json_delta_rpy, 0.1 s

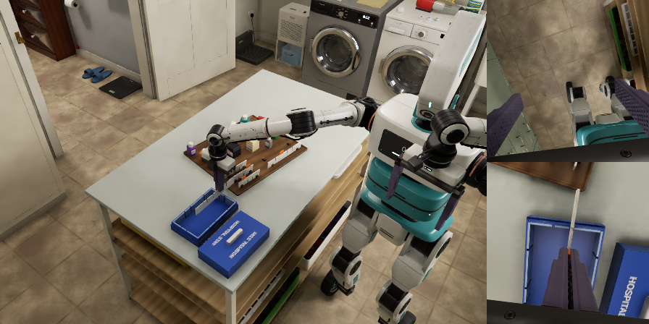R 505 -519 117, -1 0 -100, -16 99 0, 2. L 412 156 483, 0 0 -100, 0 -100 0, 128. Base. Camera 1218 378 1259, -51 -55 -66, -74 67 1

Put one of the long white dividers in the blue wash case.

{"right": {"position": {"x": 17.9, "y": 4.1, "z": -2.3}, "rotation": {"roll": 0.0, "pitch": 0.1, "yaw": 0.3}, "grip": 0.00}}
